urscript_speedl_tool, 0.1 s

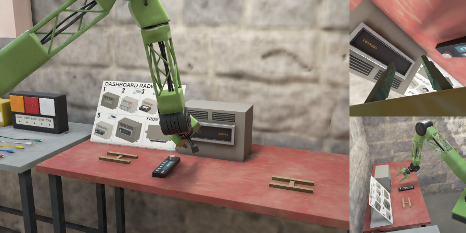R 63 447 1394, 26 51 82, -70 68 -21, 64. Base. Camera 550, 0 25 97, 100 1 0

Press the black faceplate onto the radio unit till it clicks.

speedl(in_tool([-0.014, 0.067, -0.046, -0.58, 0.48, 0.71]), a=5)
rq_move(97)
set_base([0.000, 0.000, 0.00])
